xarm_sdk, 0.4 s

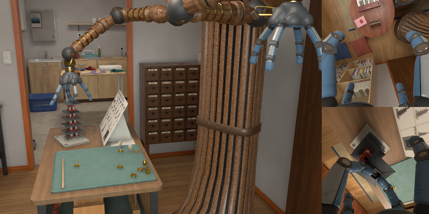R 491 -710 267, 0 1 -100, 19 98 1, 22, tips 0 -21 163, 116 0 177, 0 21 163, -123 0 175. L 471 563 607, 0 0 -100, 0 -100 0, 195, tips 0 110 179, 110 0 179, 0 -110 179, -110 0 179. Base. Camera 1467 983 721, -69 -67 -25, -70 72 1
right.set_servo_cartesian([491.1, -710.4, 266.9, 179.7, 0.1, 168.9])
right.set_gripper_position(95)
right.move_thumb(0.0, -20.9, 163.3)
right.move_index(116.2, 0.1, 176.8)
right.move_middle(-0.1, 20.6, 163.5)
right.move_ring(-122.6, -0.1, 175.0)
left.set_servo_cartesian([471.0, 563.2, 607.2, 180.0, 0.0, 0.0])
left.set_gripper_position(850)
left.move_thumb(0.0, 109.8, 178.8)
left.move_index(109.8, 0.0, 178.8)
left.move_middle(0.0, -109.8, 178.8)
left.move_ring(-109.8, 0.0, 178.8)
base.move(0.0, 0.0, 0.0)

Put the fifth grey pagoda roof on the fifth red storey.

right.set_servo_cartesian([481.1, -745.9, 259.2, 179.7, 0.2, 169.4])
right.set_gripper_position(30)
right.move_thumb(0.0, -14.9, 159.0)
right.move_index(116.7, 0.1, 176.5)
right.move_middle(-0.1, 11.7, 157.3)
right.move_ring(-129.1, -0.1, 170.6)
left.set_servo_cartesian([471.4, 563.5, 607.3, 180.0, 0.1, 0.0])
